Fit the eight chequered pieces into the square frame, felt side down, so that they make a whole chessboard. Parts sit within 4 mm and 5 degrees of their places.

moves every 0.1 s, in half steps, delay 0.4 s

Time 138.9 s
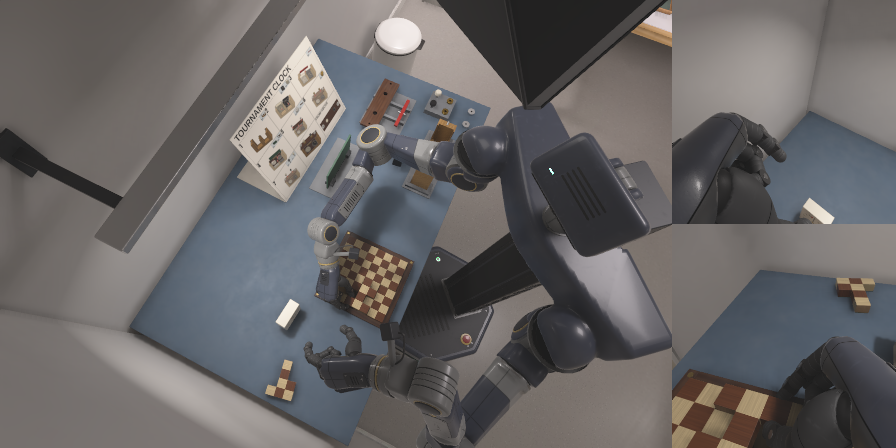C569 R512792299554580474455501410010t515529624i515562625m506545563r490543556l478542551e532750405 L496700266473577558590500543039t515490624i516417625m506456574r490460566l478460559e558728214

hold
hold
R503500499t501511497i501490497
R503502499t499500500i500499500
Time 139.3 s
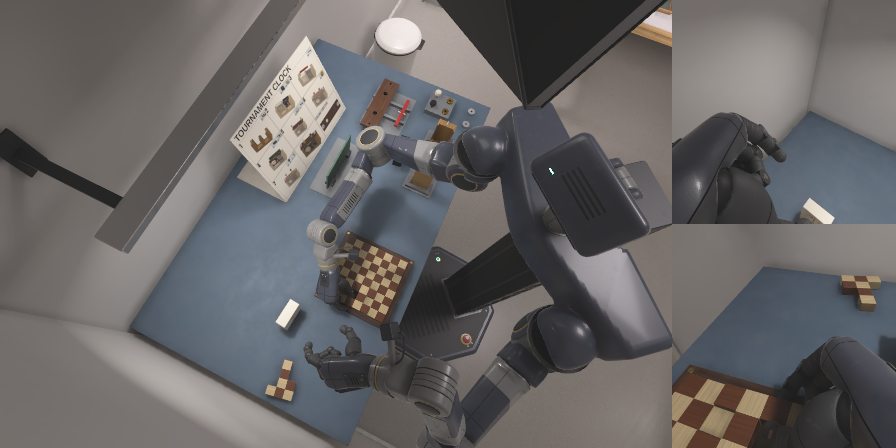C569 R512794299555580476458502409010t516529624i515562625m506545563r490543556l478542551e531750403 L496701266473577558590500543039t515490624i516417625m506456574r490460566l478460559e558728214

R503502499500498500500t500499500i500502500
Rt501498500i500503500
Rt501498500i500505500
R503500499t500496499i499508500m500500502r500499502l500499501
R503492499i499509501m500498506r500500504l501498505
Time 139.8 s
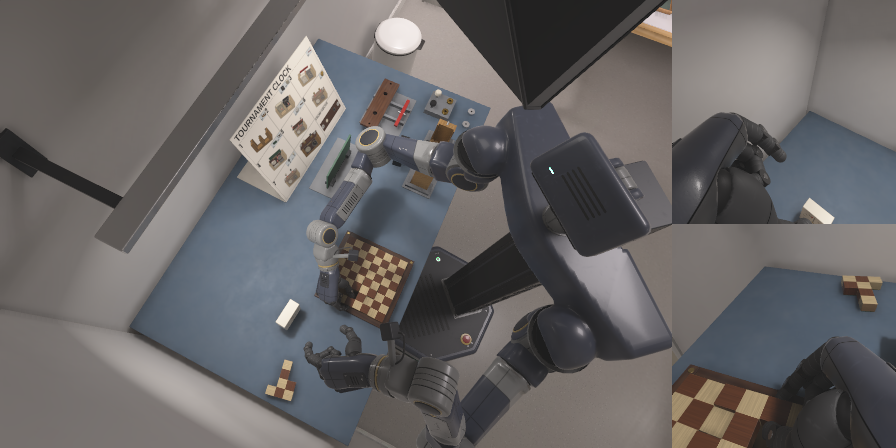C569 R512794299555580476458502409012t515526625i515562625m506545563r490543556l478542551e531750403 L496700266472577558590500543039t515490624i516417625m506456574r490460566l478460559e558728214

R502484501t499498500i499509501m500499504r500499505l500499504
R500474500i500503500m500500506r500499503l501498504
R500468500t500501501i500499500m500500506r500497504l500499504
R502470501t500501500l501499504
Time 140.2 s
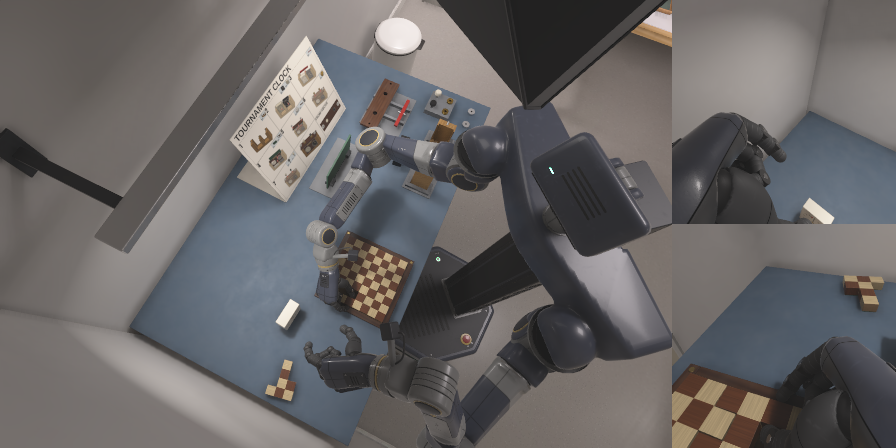C569 R512794299555580476459502409018t516523624i515567625m506545564r490542557l478541551e531750403 L496701266473577558590500543039t515490624i516417625m506456574r490460566l478460559e558729214

R504478502m500500502r500499503l500501503
R502488501m500500502r500500502l501500502
hold
Rr500500501
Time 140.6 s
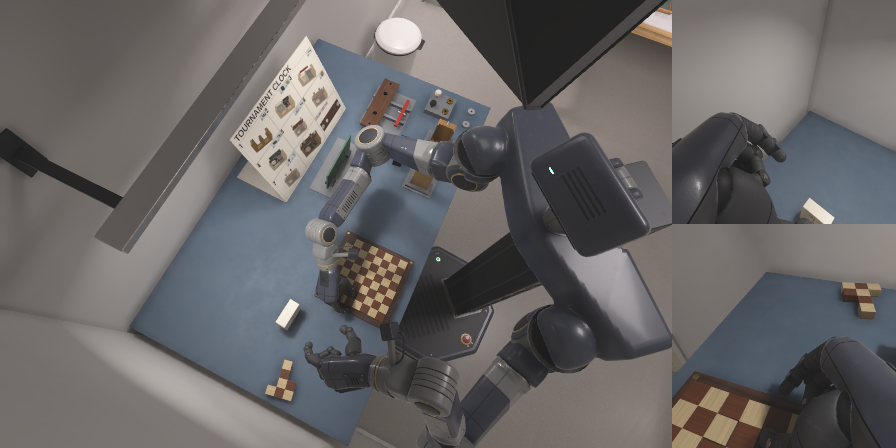C569 R512788298555580477459502409021t515522625i515572625m506544572r490540563l478539557e530748404 L496701266473577558590500543039t515490624i516417625m506456574r490460566l478460559e558729214

hold
hold
hold
R501484507500506500500 L492500489498490499500t500502500i499498500
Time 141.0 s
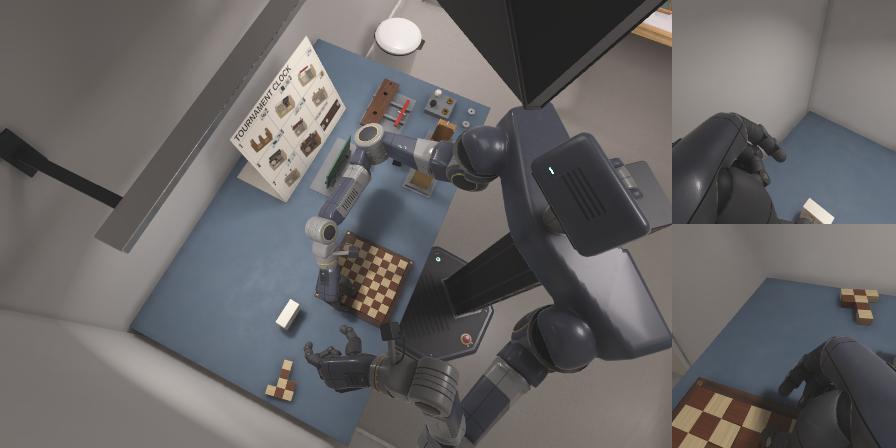C569 R512786299555580477459502409020t515523624i515571626m506543574r490540566l479539560e530747404 L496700266473577558590500543039t515490624i516417625m506456574r490460566l478460559e558728214

R499464515500512500500e503480524 L482500474496476498500
R496446525498518499500e508472536 L470506463496464498500
R494436533496524498500e517472544 L461518454495454497500i500499500
R492428541496530498500 L455538448496448495500
R490424547499534497500 L452556447496448495500
R490422549497536496500 L456574451496454495500
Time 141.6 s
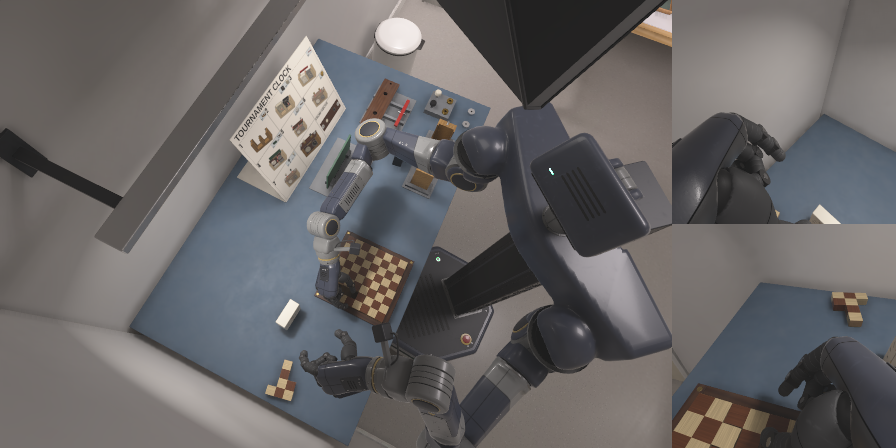C569 R511780301553580472451502413020t515523624i515571626m506543574r490540566l479539560e531743409 L492701260465578552582500557041t515492624i515415625m506456574r490460566l478460559e558726214

R490424547496536498500e535460549 L464586458495460497500
R492430544496532498500e534458543 L472594467496466498500e511542506
R492438539496530498500 L478598474497472496500e516546504
R495452531498524499500 L482600479499478497500e519552508
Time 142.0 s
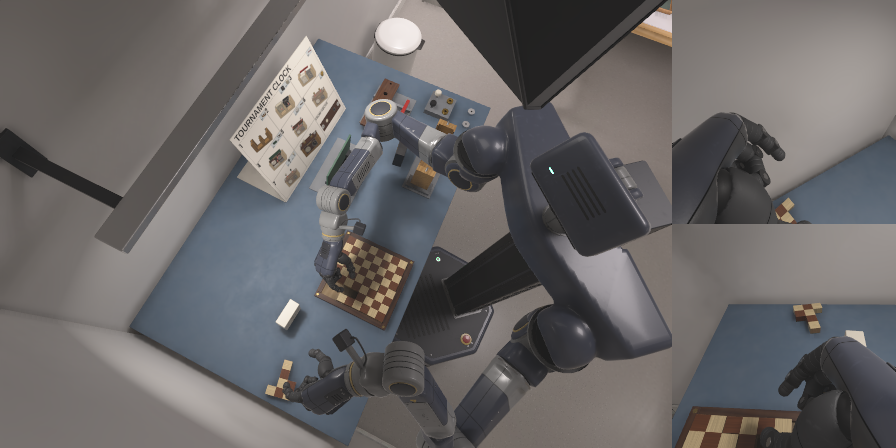C569 R509765309547578460434501425020t515523624i515571626m506543574r490540566l479539560e536738418 L482711250453581536559499580042t515492624i515414625m506456574r490460566l478460559e557727214

R495466522498516499500 L486602483498484499500e522556510
R499482511498508499500 L490604485498486499500e524554511
L491606486499488497500e526552512
L494606490501492498500e527550512
